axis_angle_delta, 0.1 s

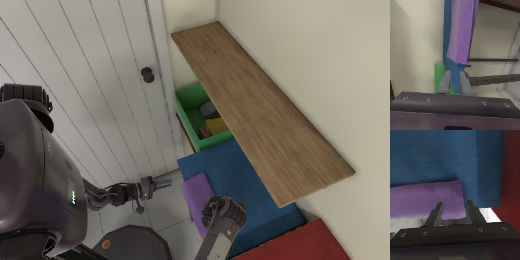R 471 -113 853, 6 9 -99, -4 -99 -9, 53. L 365 124 830, 96 0 -27, -27 0 -96, 18. Base. Camera 335 -364 1800, 20 58 -79, 93 -38 -5

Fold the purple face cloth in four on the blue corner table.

right position: 0.0 -0.1 0.4; rotation: -0.78 0.36 0.52 0.3
left position: 0.0 0.0 0.0
base: 0.0 0.0 0.0
